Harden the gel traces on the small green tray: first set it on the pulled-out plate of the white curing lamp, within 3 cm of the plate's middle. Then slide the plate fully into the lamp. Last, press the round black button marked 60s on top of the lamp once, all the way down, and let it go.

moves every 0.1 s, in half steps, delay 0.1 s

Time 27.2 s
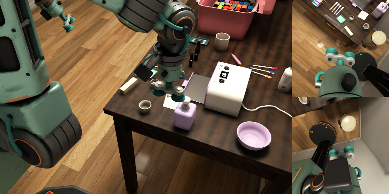C545 R510608357500600500591500459040e441517352 L428616461548587512505511401040e334538439

hold
R500502504501498498500
R499504513504496498500
R497510529509492496500
R495516544513488494500
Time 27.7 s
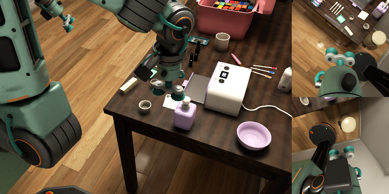C545 R510609360502600503592499462040e441517352 L428616461548587512505511401040e334538439

R493524559518484489500
R491528571522480485500
R491530578526478483500
R491530583526478483500
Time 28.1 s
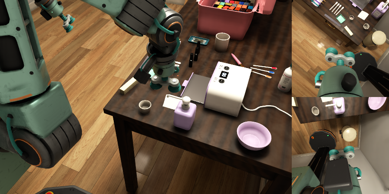C545 R509614372509598515596496472040e441518353 L428617461548587512505511401040e334538439

R492534586524478482500
R493534587524476479500e509514540
R491538590524476479500e510520550
R489540593522476478500e511524557
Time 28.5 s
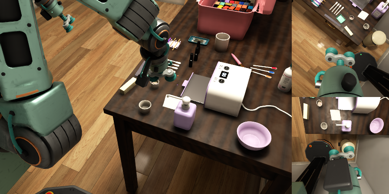C545 R507621390518593534598486487040e443519359 L428616461548587512505511401040e334538439

R488542595519474476500e511528560
R489544598514474476500e524522546
R490548601511474477500e539518532
R491548599509474477500e551518528
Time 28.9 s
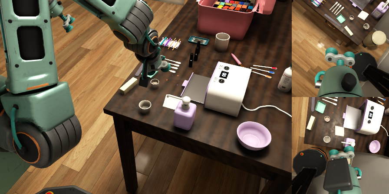C545 R505630410525585547596471502040e446525370 L428617461548587512505511401040e334538439

R490550596503474479500e554522534
R490552596500476479500e549530543
R490554596495476481500e543540549
R491556594492476482500e530548555
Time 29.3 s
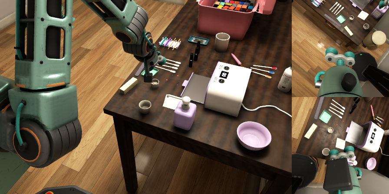C545 R504641429527581553589458519040e456529377 L428617461548587512505511401040e334538439

R491558594487474483500e519556562
R490560592483474485500e523558560
R492560588479474488500e521562556
R494560585477474491500e508570558
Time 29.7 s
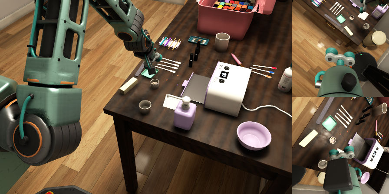C545 R501653449526583549578452540040e462540389 L428616461548587512505511401040e334538439

R493560579475474495500e502574557
R493558572473474496500e505574551
R495556569471474497500
R496552562472476500500
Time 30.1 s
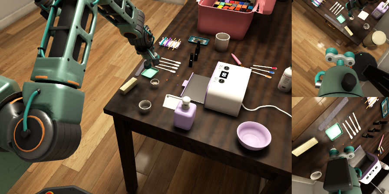C545 R500668467520592534565461566040e464560403 L428616461548587512505511401040e334538439

R497546554476480502500
R496540546480482502500
R498530536485486503500
R499520522490490501500
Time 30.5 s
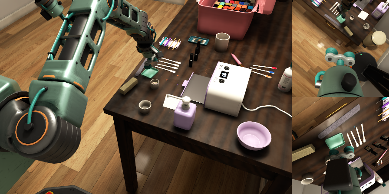C545 R499676476515596523557473578040e466571408 L428617461548587512505511401040e334538439

R500510512495494501500
hold
hold
hold
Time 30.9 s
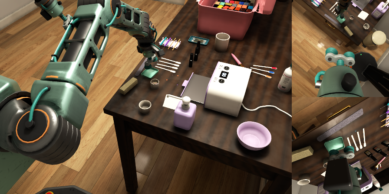C545 R499678479513597519554476581040e468578410 L428617461548587512505511401040e334538439

R500500500500500500460
R498508499
R499518497
R499534497503500499500
R500542500
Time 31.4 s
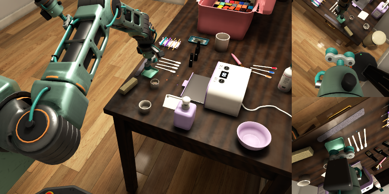C545 R499680478513597519554477581000e468579410 L428617461548587512505511401040e334538439

R500544500
R500536500
R501526498
R500516500
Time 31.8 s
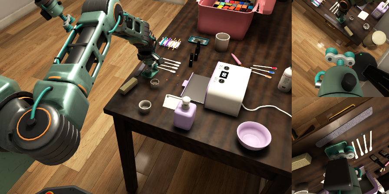C545 R499688478513597520554476581000e469585412 L428617461548587512505511401040e334538439

hold
hold
R500496500
R500488500
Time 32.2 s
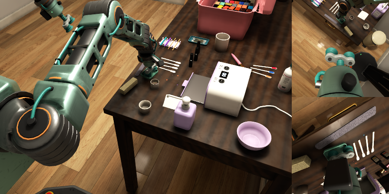C545 R499690478513597520554476581000e469586412 L428616461548587512505511401040e334538439

R500472500
R498462499
R498466499
R500476500
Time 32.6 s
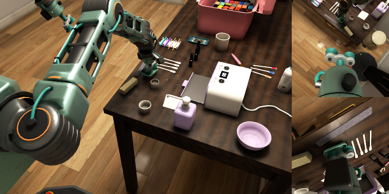C545 R499685478513597520554477581000e469582411 L428617461548587512505511401040e334538439

R502490501504500498500
R501496503505500496500
hold
hold
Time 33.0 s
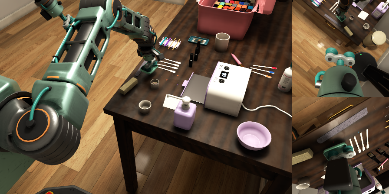C545 R499682478513597520554476581000e468580411 L428617461548587512505511401040e334538439

R507498495504504498500
R517498491504510498500
R530496485504516498500
R543492479504524498500
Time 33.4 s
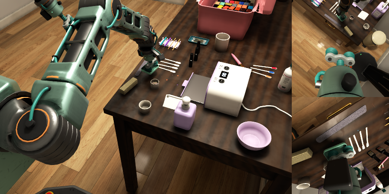C545 R500682477514597520556476579000e469579410 L428617461548587512505511401040e334538439

R557490471504530498500
R564490466503536499500
R568492463503538499500
R571494462502540497500
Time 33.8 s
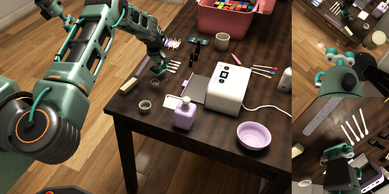C545 R511680472518597517571476566000e474577408 L428617461548587512505511401040e334538439

R571498462502540497500
R570500464502540497500
R571502462502540497500
R571504462502538497500
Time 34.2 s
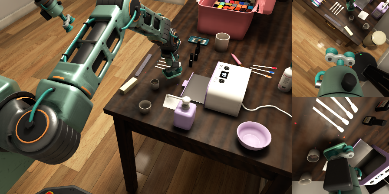C545 R526679464522597511587476542000e482577405 L428617461548587512505511401040e334538439

R571504462502538497500
R570506464502538497500
R567512465500536496500
R563518467500534496500
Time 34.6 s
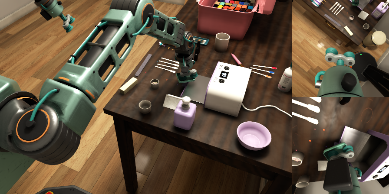C545 R540680456524597506596476517000e491579402 L428616461548587512505511401040e334538439

R555526474500526496500
R543532481500516496500
R527530490500508496500
R509522496498504499530
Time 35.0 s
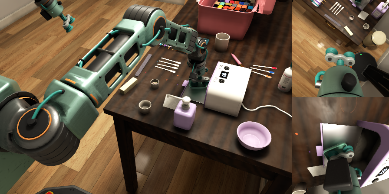C545 R552686450524597501597476498000e498588400 L428617461548587512505511401040e334538439

R501512498
hold
hold
hold
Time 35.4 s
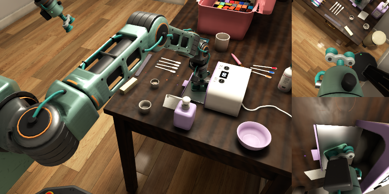C545 R553688450524597499597476497040e498590400 L428616461548587512505511401040e334538439

hold
R497490501500500496500
R495480501501500491500
R489472507500498484500
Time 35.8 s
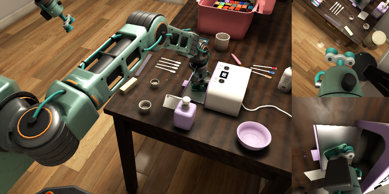C545 R553687450526597500596474497040e497588401 L428617461548587512505511401040e334538439

R480472511500498479500
R468476519500498472500
R462482522499498467500
R457482526498496464500
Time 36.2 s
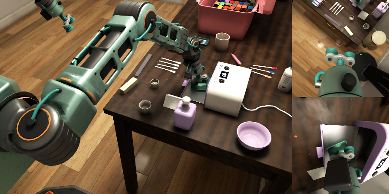C545 R548682453542591501591458498040e485583406 L428616461548587512505511401040e334538439

R456484528499496462500
R457486526499498462500
R460494521498498464500
R470510515499500469500e448540518
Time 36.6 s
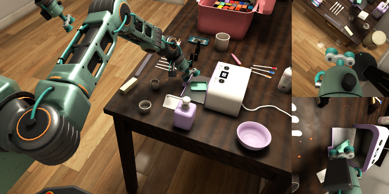C545 R540678458564577501577436501040e468586412 L428617461548587512505511401040e334538439

R482526508499500474500e477550512
R498526499499500481500
R514520492500500488500
R530510485501500494500
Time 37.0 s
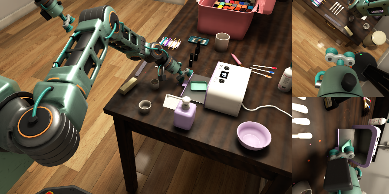C545 R536682459575566502566425502040e465593414 L428617461548587512505511401040e334538439

R542504480
R551500476
R556500475
R556500475
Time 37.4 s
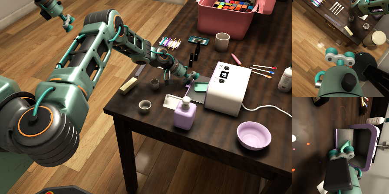C545 R544683456577564502564423501040e469594413 L428616461548587512505511401040e334538439

R554500476
R544500480
R535500483
R529500487
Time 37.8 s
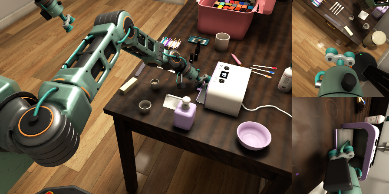C545 R556683451577564502564423501040e477595411 L428617461548587512505511401040e334538439

R525500489
R516500493
R512498495
R509498496
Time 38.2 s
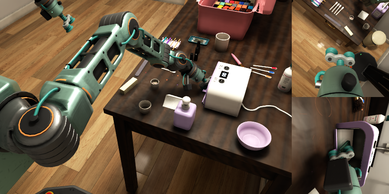C545 R560683449577564502564423501040e480595410 L428617461548587512505511401040e334538439

R507500495
R506500497
R506500497
hold
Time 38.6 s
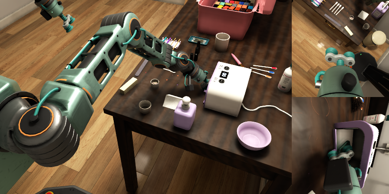C545 R562683448577564502564423501040e480595410 L428617461548587512505511401040e334538439

hold
hold
R489496503
R477494507
R462488513
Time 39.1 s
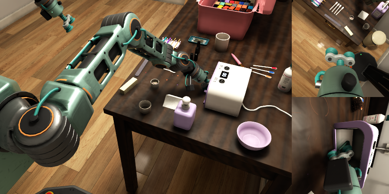C545 R561683448577564502564423501040e480595410 L428617461548587512505511401040e334538439

R453478517
R459460511499500502500
R474440501498500503500
R495418485499498506500
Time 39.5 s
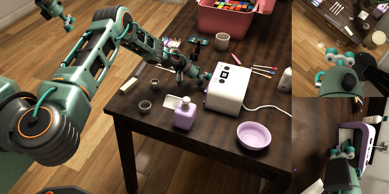C545 R553678451577564502564423501040e474589411 L428617461548587512505511401040e334538439

R512406475500500507500
R531406463
R544412456500500504500
R551428453499498506500
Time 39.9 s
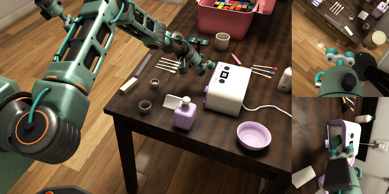C545 R555660446574567502567426502040e474572406 L428616461548587512505511401040e334538439

R553446452
R551478456500500504500
R549502459
R540512470
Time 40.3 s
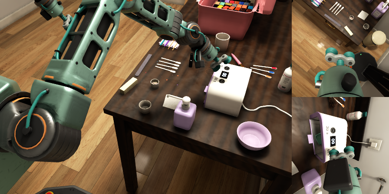C545 R567649435572570502570428502040e482562399 L428616461548587512505511401040e334538439

R527510481499500502500
R513504489
R502502497
hold
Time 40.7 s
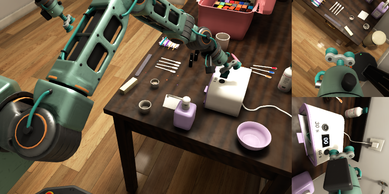C545 R572651432571571502570429502040e485562398 L428617461548587512505511401040e334538439

hold
R500506500
R501514498502502501500
R500522496
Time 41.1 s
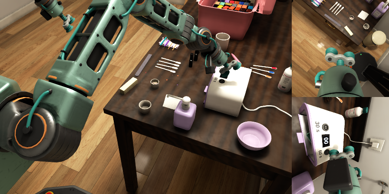C545 R572651432571570502570429503040e485563398 L428617461548587512505511401040e334538439

R502526497
R502522497
R504516498
R504512498
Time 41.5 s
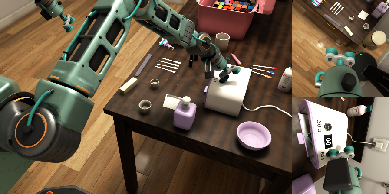C545 R572656431571571502571429501040e487566399 L428617461548587512505511401040e334538439

R503512499
R501510498
hold
hold
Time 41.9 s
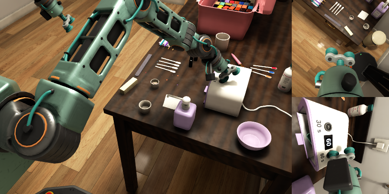C545 R573658431571571502571429501040e488567399 L428616461548587512505511401040e334538439

hold
R495496501
R488484505498500499500
R478466510
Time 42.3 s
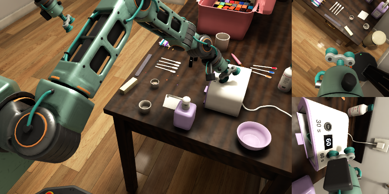C545 R572657431570571502571430501040e487566399 L428617461548587512505511401040e334538439

R468448516
R453430521
R445424523
R447430523
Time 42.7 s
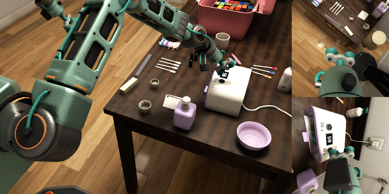C545 R565646434571570502570429502040e478557397 L428617461548587512505511401040e334538439

R457442519
R471458513 L500500500
R482474508
R491488504
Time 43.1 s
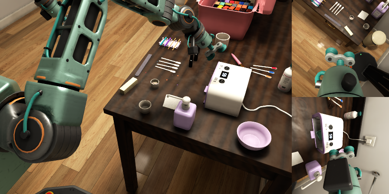C545 R557635438571570501570429501040e472551396 L428617461548587512505511401040e334538439

hold
hold
hold
hold
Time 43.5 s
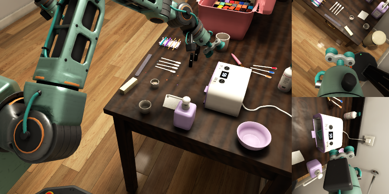C545 R556634438571570501570429501040e471551396 L428617461548587512505511401040e334538439

hold
hold
hold
hold
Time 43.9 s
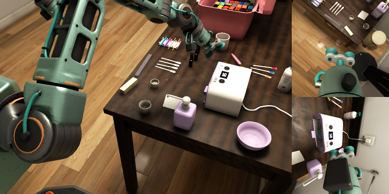C545 R556634438571570501570429501040e471551396 L428616461548587512505511401040e334538439

hold
hold
hold
hold
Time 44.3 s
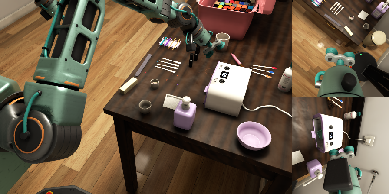C545 R556634438571570501570429501040e471551396 L428616461548587512505511401040e334538439

hold
hold
hold
